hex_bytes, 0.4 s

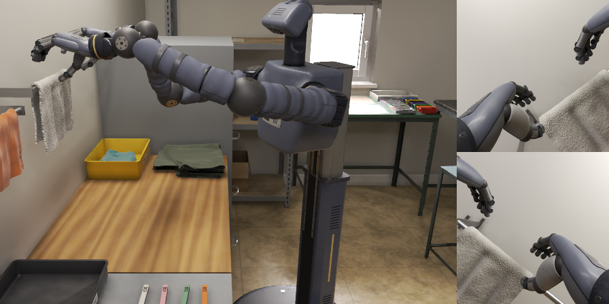R -448 177 1332, -67 72 -18, -69 -70 -18, 55, tips 15 12 124, 21 82 125, 4 82 125, -13 82 121, -28 84 110. L -446 177 1147, -69 72 12, 71 70 -12, 54, tips 14 -12 124, 21 -82 126, 4 -82 125, -12 -82 122, -28 -84 109. Base. Camera 731, 0 33 94, 100 -1 0

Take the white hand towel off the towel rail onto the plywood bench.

7FB80D9AC8757F68066D38008008008008008008008008008008008008008008008087F99AD78E7FE7FC6E0800800800800800800800800800800800800800800800800800800
